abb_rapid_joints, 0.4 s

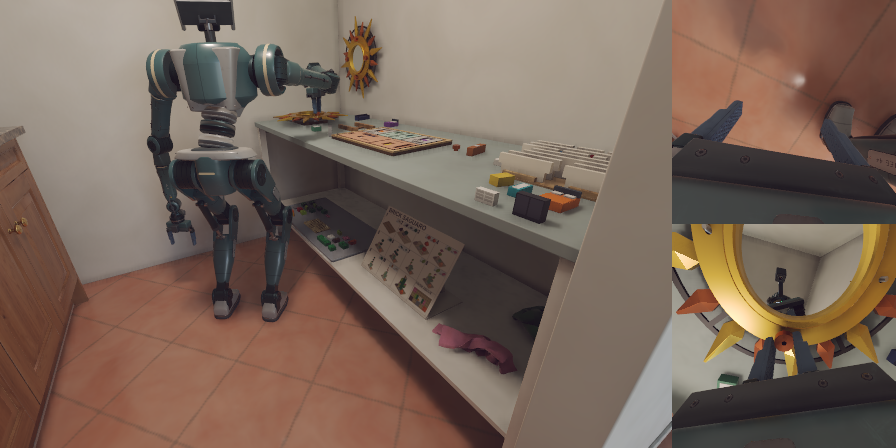R joints 76 35 -63 67 -110 102 144, 583 -282 875, 2 -2 -100, 88 -47 2, 25. L joints 10 28 -110 30 -141 1 -111, 96 375 295, -1 1 -100, 0 -100 -1, 110. Torso joints 308. Base. Camera -1280 -622 1084, 89 12 -43, 12 -99 -3
T_ROB_R: MoveAbsJ [75.6,35.4,-62.8,66.9,-109.9,101.6,144.2], vmax, fine, tool0;
T_ROB_R: g_MoveTo 25.3;
T_ROB_L: MoveAbsJ [9.7,27.7,-109.8,29.7,-141.0,1.2,-111.5], vmax, fine, tool0;
T_ROB_L: g_MoveTo 110.0;
Set_torso [308.3];
Set_base [0.0,0.0,0.0];

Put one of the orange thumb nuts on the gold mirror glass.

T_ROB_R: MoveAbsJ [75.0,34.8,-61.4,66.3,-110.8,102.5,161.8], vmax, fine, tool0;
T_ROB_R: g_MoveTo 40.3;
T_ROB_L: MoveAbsJ [9.7,27.6,-109.8,29.6,-141.0,1.2,-111.4], vmax, fine, tool0;
Set_base [-0.2,-0.1,0.0];
